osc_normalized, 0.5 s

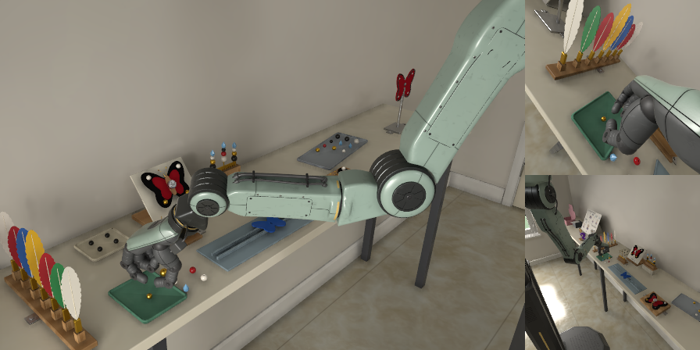R 524 419 35, 0 0 -100, 92 40 0, 5, tips 22 39 129, 24 74 131, 8 53 90, -13 49 80. Base. Camera -185 848 694, 62 -65 -45, -71 -70 3

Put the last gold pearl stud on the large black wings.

[0.004, 0.029, -0.077, 0.000, 0.004, 0.004, 0.92, 0.000, 0.000, 0.000, 0.000, 0.000, 0.000, 0.000, 0.000, 0.000, 0.000, 0.000, 0.000, 0.000, 0.000, 0.000]
